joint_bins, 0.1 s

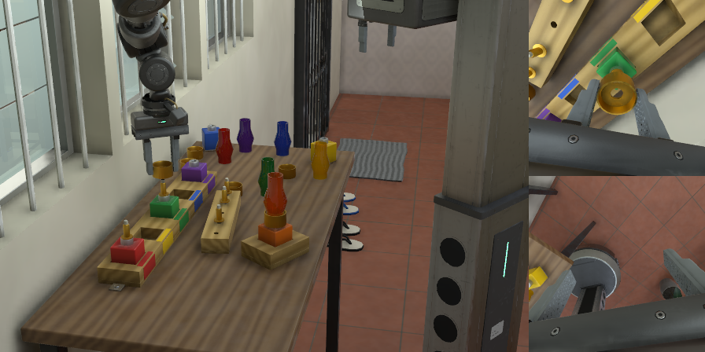R joints 91 46 -111 96 -70 -1 139, 515 -367 1057, 0 0 -100, 0 -100 0, 110. L joints 62 69 -99 104 -58 -17 100, 365 477 941, 0 0 -100, 35 94 0, 43. Torso joints 945. Base. Camera -908 1288 1511, 70 -61 -37, -65 -76 -1

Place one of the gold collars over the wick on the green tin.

128 128 128 128 128 128 128 255 127 127 128 127 129 128 127 81 128 128 128 128
